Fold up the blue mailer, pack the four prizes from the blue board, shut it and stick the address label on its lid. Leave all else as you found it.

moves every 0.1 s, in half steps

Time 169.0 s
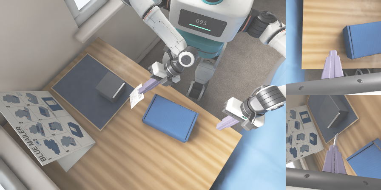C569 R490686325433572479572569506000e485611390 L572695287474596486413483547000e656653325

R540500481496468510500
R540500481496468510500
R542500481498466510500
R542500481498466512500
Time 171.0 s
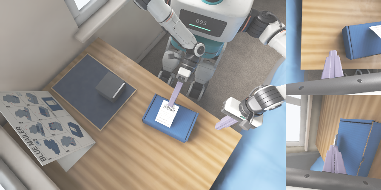C569 R522697312461550423523587545000e497612386 L570696288474596487414483547000e655653324

R502528506 L476512506504500500500
R504530510 L474512508504500500500e480494492
R504530510 L474512508504502500500
R504528508 L474512506504502502500
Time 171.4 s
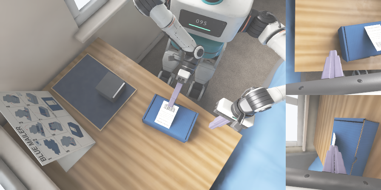C569 R522703314461550423523587545000e499615383 L564698289474596490414481547000e651652322

R504530510 L474514506
R504530510 L476512508502500500500
R504530508e502526482 L476510508504500500500
R504528506500500500516e492532480 L474512506
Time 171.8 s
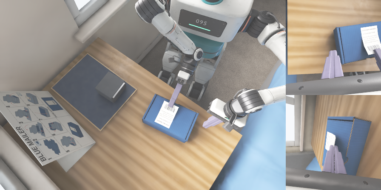C569 R523709316461550423523587545000e500620379 L560701291473596492414480547000e646653321

R502512504e490520488 L474514506504502500500
R502496502 L476512508504502500500
L476512508504500502500
R502498502502500498500 L476512506504500502500
